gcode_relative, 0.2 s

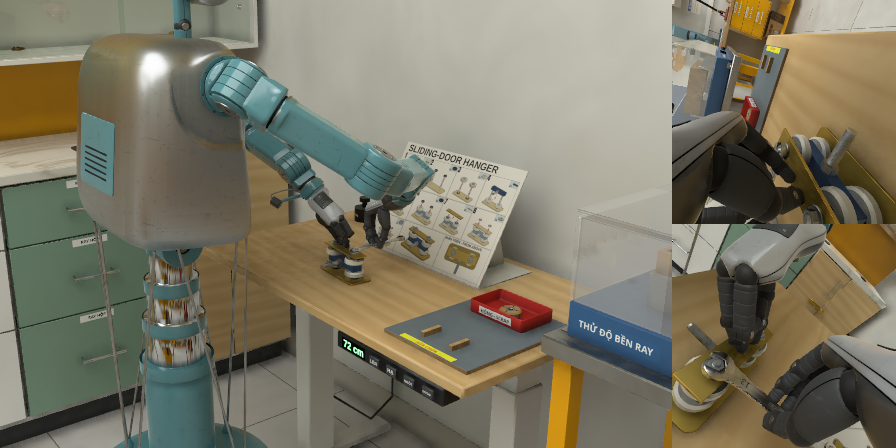R 475 -159 81, -3 2 -100, 0 100 2, 8, tips 15 35 124, 22 58 125, 3 58 125. L 405 -114 82, 46 -5 -89, 8 100 -2, 1, tips 14 -36 124, 16 -58 125, 7 -44 74. Base. Camera -769 -1653 749, 57 76 -31, 80 -60 0

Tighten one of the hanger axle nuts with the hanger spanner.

T1 G91 G1 X-1.9 Y-9.6 Z-0.3 A-0.1 B-0.1 C-7.1 S0.0
T2 G91 G1 X0.0 Y0.0 Z0.0 A-0.1 B0.0 C0.0 S0.3
T2 M100 (thumb) 1.2 -0.6 0.7
